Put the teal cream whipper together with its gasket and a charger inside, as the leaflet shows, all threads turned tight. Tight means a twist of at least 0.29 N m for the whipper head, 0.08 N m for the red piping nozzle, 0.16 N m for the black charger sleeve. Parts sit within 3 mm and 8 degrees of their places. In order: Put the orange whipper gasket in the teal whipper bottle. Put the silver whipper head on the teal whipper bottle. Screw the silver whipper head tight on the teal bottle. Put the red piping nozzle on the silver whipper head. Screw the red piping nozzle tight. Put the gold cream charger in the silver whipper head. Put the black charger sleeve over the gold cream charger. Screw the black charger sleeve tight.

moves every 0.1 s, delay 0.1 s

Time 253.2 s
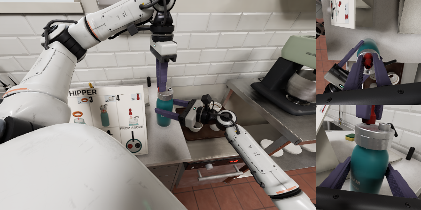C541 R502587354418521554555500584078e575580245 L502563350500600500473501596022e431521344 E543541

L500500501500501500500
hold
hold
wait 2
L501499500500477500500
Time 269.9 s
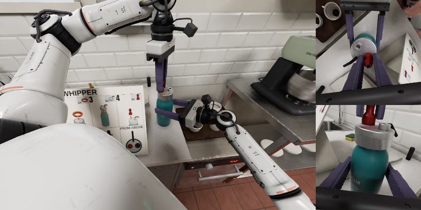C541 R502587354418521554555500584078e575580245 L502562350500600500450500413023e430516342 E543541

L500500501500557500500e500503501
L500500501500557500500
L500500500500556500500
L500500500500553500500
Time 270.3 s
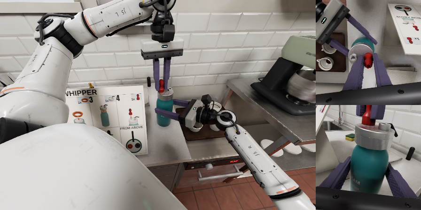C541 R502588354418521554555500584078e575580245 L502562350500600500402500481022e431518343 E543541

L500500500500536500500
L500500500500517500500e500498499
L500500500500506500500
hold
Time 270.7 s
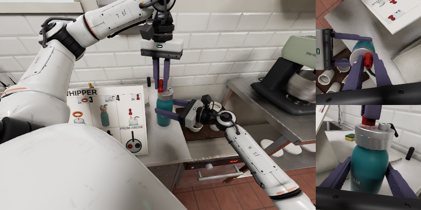C541 R502587354419521554556500583078e575580244 L502562350500600500406500533022e431519343 E543541

hold
L500500500500502500514
hold
hold
hold
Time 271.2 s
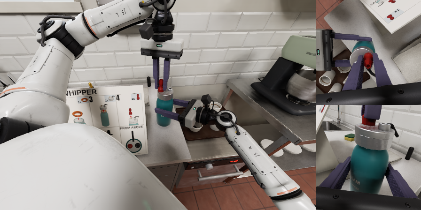C541 R502587354419521555556500583078e576580244 L502562350500600500406500535022e431519343 E543541

hold
hold
hold
hold
L500488500
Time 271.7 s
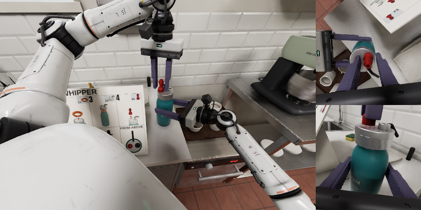C541 R502587354418521553555500584078e575580245 L502562350500600500407500536036e431519343 E543541

L499475500500498500500e504486497
L494467503501491501500e502477493
L487467508501482503503e499473490
L476478516503467505500e491472486
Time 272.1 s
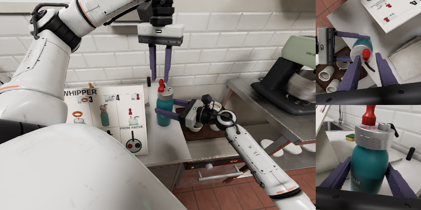C541 R502587354418521553555500584078e575580245 L500551351499600501404499527036e431513342 E543541

L467492522505453506504e484474483
L462501525506448506500e482486487
L461506526508447505500e483499493
L461512528510447504500e482508496
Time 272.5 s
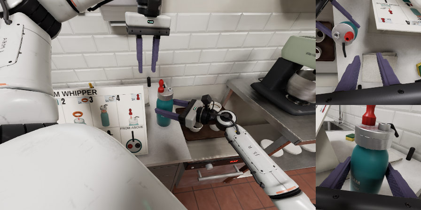C541 R502588354418521554555500584078e575580245 L486548361489599504409491459040e426504336 E543541

L461516529511447503503e483512498
L461521530512448501500e481515498
L461526531513448500500
L461529532514448500500
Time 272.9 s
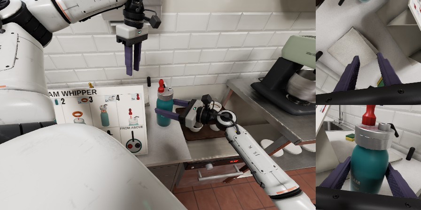C541 R502587353418521554555500584078e575580245 L468556373481598508467501406043e418509334 E543541

L460531532515448499504
L459530531516449499500
L456529530516449499500
L455528528517449499500
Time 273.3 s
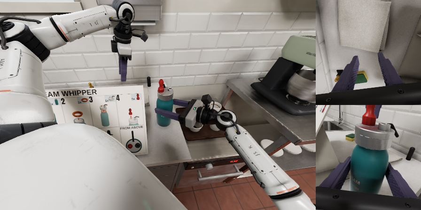C541 R502587353418521554555500584078e575580245 L450569387474596512543522413047e410519334 E543541

L453527527518449499504
L450525525519450499500e487526496
L447523523519451499500
L444520523520451499500
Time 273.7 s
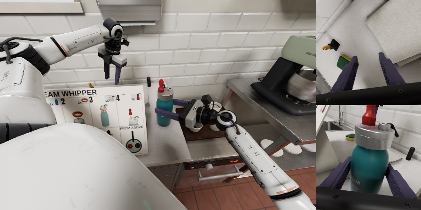C541 R502588353418521554555500584078e575581245 L429581398466593514590537475051e404529332 E543541

L445516524522451499504
L444511525523451498500
L443507527523452497500
L443502528523454496500
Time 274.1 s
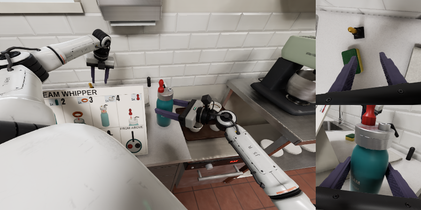C541 R502588353418521554555500584078e575580245 L404588409458590514579529554055e401534331 E543541

L446498527523457496503
L458497521519466497500
L473497515513478498500
L488498509507490499500
